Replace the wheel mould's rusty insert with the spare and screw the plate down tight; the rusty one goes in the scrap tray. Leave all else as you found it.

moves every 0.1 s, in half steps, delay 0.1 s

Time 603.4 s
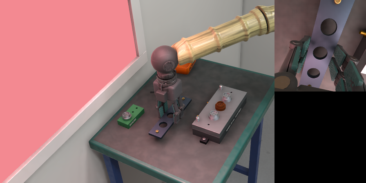C538 R498725492500600501583500444050e615655516

hold
R500510500
R500526500
R500528500
R501518498
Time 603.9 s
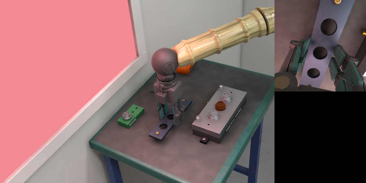C538 R498729492501600501583500444050e614657517

R501510498501500502500
R502508499
R500504500
R500502500500500500516
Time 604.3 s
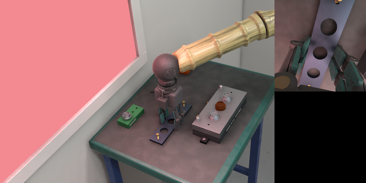C538 R498733492500600501583501444050e615658517

R500500500
hold
hold
R500498500
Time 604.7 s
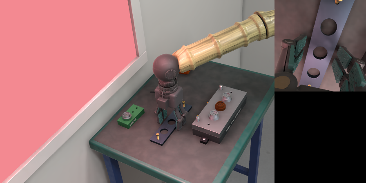C538 R498733492500600501583501444066e614659517

R502478499
R506454498501504502497
R520428499501516510500
R539414500501528518493
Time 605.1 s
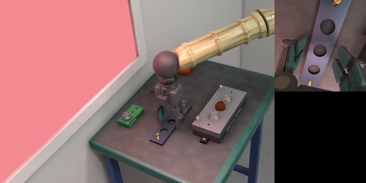C538 R499726492498600502581502442063e619653518

R563416501499544527500
R579428501497556534494
R587446501493562541500
R591462500488564545494
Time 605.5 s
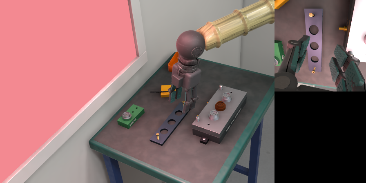C538 R513709493476597506553518417051e646639526

R589476500481562543500
R585484501478558541494e635490529
R581492500476552540500
R579498499474548540500
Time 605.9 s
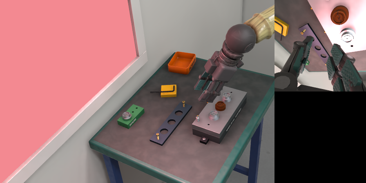C538 R533704493449585511504515401038e676635532

R562500499478536533500
R531502500488518516500
hold
hold
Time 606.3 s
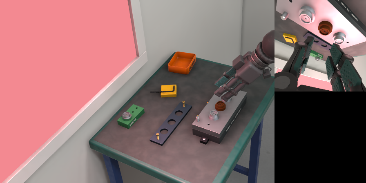C538 R543704493435575513481501402038e688638534

hold
R492518502
R485536504
R484540502
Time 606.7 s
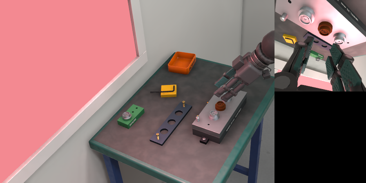C538 R542707493436576513481501402038e686639535

R488534501
R492526500
R492518502
R496510501
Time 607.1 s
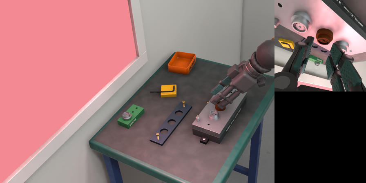C538 R539714494436576513481501402038e682641536

R499504498500500500462
R499500498
hold
hold
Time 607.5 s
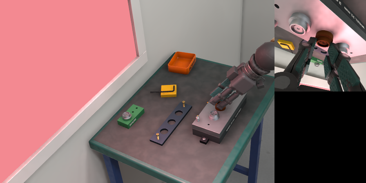C538 R539715494436576513481501402027e682641536

hold
R498492501
R498484501
R500476500
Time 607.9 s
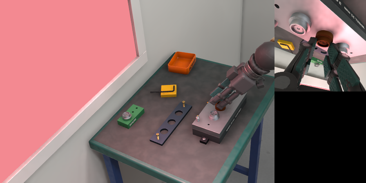C538 R539715494436576513481500402027e682641536

R500468500
R499458504
R495458518500504500500
R484470554499510498500
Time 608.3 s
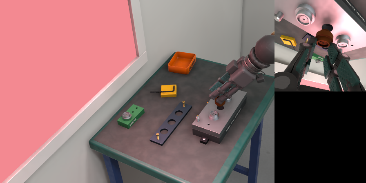C538 R539707496436576514480501402027e684638534

R473482590499516498500e495508504
R468490609499520498500e489514507
R468494610499522498500
R468496609500522500500
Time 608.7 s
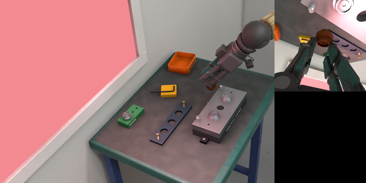C538 R532704518440577521466500406027e682640535

R467500607502520499500
R468504609502520499500
R468506609502520499500
R468508609502520501500
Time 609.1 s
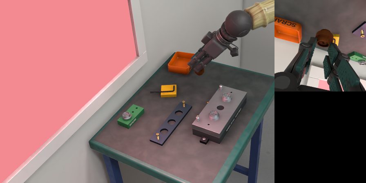C538 R525705542445578530453500412027e676643536

R468512609502522501500
R468518609502522501500
R467524605503520503500
R468532602503518503500
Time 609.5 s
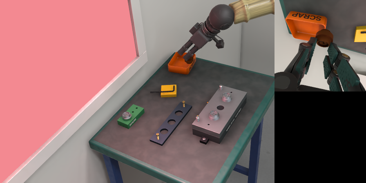C538 R517709566449577538440500420027e666647536

R472536595503518503500
R482524557
R494506516502504501500
hold
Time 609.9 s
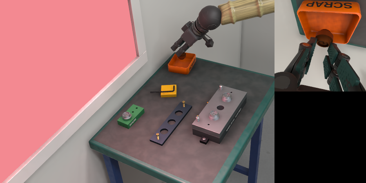C538 R514714579451576543433500426027e660651537

R499498496
hold
R500500500
R499504498
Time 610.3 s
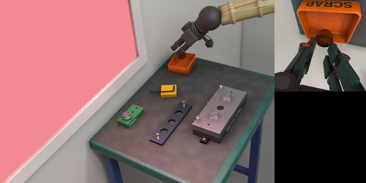C538 R513714579451576544433500426027e659651537

R499520498
R499534498499500498500e495518505
R500536500
R500528500501498498500
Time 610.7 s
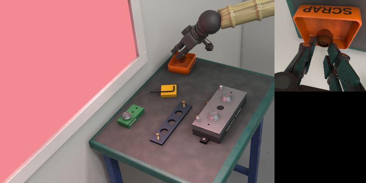C538 R513721579452576543433500426027e658655538

R499518498
R501512496500500500500
R501506498
R500502500500500500510
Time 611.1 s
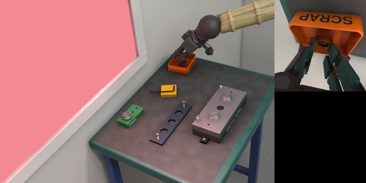C538 R513724579452576543433501425027e658655538

R500502500500500500509
hold
hold
R501490498
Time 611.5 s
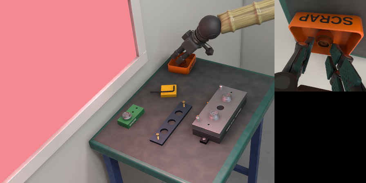C538 R513724579452576543433501425036e658656538

R506470492
R497458476499496498500
R478458452499490498500
R458472431498484499500
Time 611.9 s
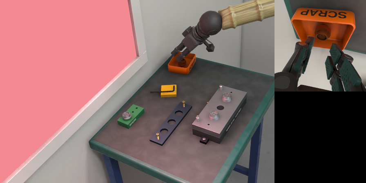C538 R512717574451577541436501423036e658652537

R444486418498480499500
R438492411500478500500
R435494406498478501500
R435494408498478501500
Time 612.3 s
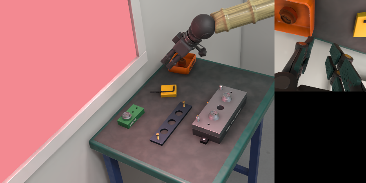C538 R499714554446577532449500414036e650651534

R435496408499478502500
R436496410501478502500
R436494410501476502500
R435494408501476504503
